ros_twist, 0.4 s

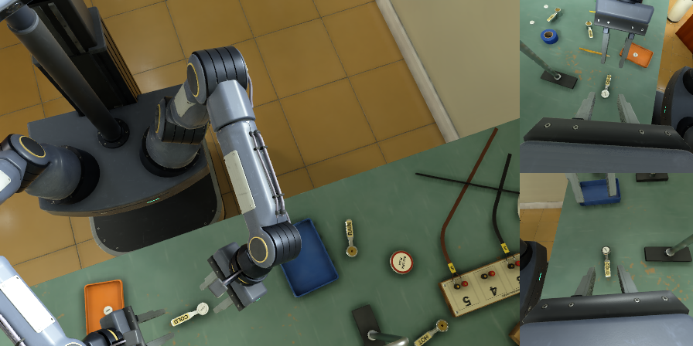R 516 64 98, -10 62 -78, 99 16 0, 40. L 491 183 156, 19 -59 -78, -95 -30 0, 41. Base. Camera 549 260 1109, -28 8 -96, 27 96 0

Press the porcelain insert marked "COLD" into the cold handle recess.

right_twist: {linear: {x: 0.007, y: -0.039, z: 0.089}, angular: {x: 0.00, y: 0.00, z: 0.00}}
right_gripper: {position: 0.040}
left_twist: {linear: {x: -0.011, y: 0.036, z: 0.089}, angular: {x: 0.00, y: 0.00, z: 0.00}}
left_gripper: {position: 0.041}
cmd_vel: {linear: {x: 0.000, y: 0.000}, angular: {z: 0.000}}
